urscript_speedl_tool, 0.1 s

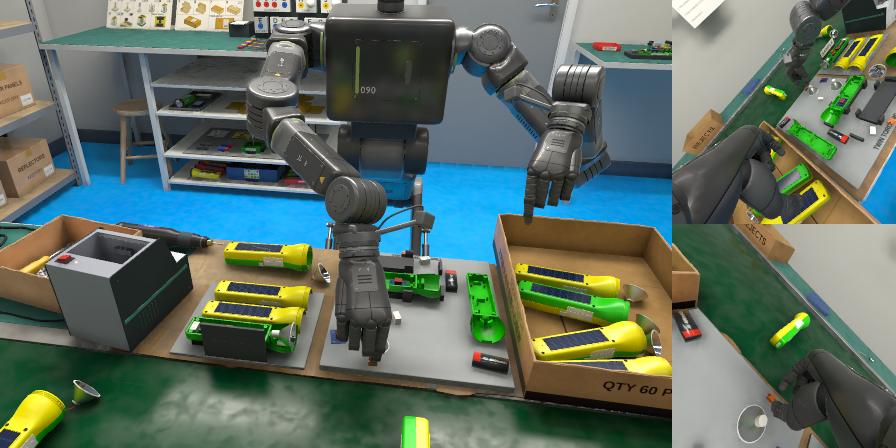R 57 527 546, 0 100 0, 10 0 -100, 6, tips 15 31 125, 16 62 125, 6 44 75, -10 40 66, -21 39 59. L 349 404 762, 0 100 0, 51 0 86, 39, tips 15 -10 124, 15 -83 125, 6 -44 74, -10 -40 66, -22 -39 60. Camera 1322, 0 50 87, 100 -1 0

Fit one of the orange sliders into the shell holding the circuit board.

speedl(in_tool([0.006, -0.008, 0.002, 0.00, 0.00, 0.00]), a=5) # right
rq_move(238) # right
set_thumb([0.000, 0.000, 0.000]) # right
set_index([0.000, 0.000, 0.000]) # right
set_middle([0.000, 0.000, 0.000]) # right
set_ring([0.000, 0.000, 0.000]) # right
set_little([0.000, 0.000, 0.000]) # right
speedl(in_tool([0.000, 0.000, 0.000, 0.00, 0.00, 0.00]), a=5) # left
rq_move(153) # left
set_thumb([0.000, 0.000, 0.000]) # left
set_index([0.000, 0.000, 0.000]) # left
set_middle([0.000, 0.000, 0.000]) # left
set_ring([0.000, 0.000, 0.000]) # left
set_little([0.000, 0.000, 0.000]) # left
